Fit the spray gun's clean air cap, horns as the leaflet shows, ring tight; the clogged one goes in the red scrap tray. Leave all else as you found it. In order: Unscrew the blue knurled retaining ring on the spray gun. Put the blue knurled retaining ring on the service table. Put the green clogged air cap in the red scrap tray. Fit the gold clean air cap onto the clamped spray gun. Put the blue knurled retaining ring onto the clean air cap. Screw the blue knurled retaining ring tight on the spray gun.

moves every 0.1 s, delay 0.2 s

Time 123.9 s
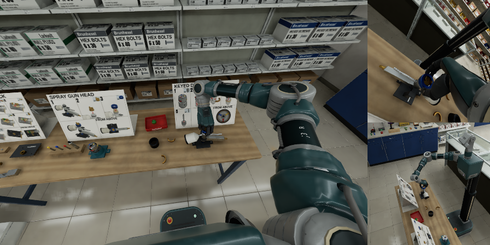C553 R531638345500600500519500402038t515518624i523570625m506571625r490544555l478543550e576563316 E492552

R499505499
R499505499
R499504499
R499504499t502531491i498485495m500485494
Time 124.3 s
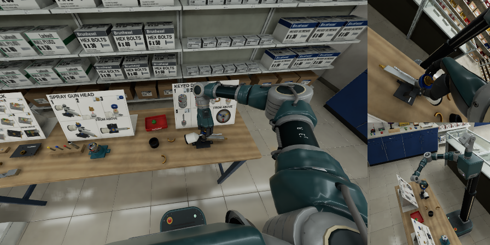C553 R531640345500600500519500402038t515518624i523570625m506571625r490544555l478543550e576564316 E492552

R499499499t502535489i498482495m500483493
R499499499t503539487i498481494m500481493
hold
hold
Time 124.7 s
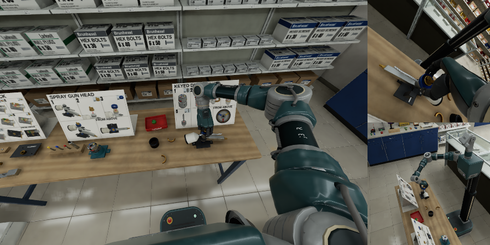C552 R531640345500600500519500402037t515518624i523570625m506570625r490544555l478543550e575564316 E492552

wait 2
R499500499500502500500t503538487
R499500498500510500500t502530492i498485496m500485495
R499500498501519500500t502529492i498486496m500486495
R499500498501530500500
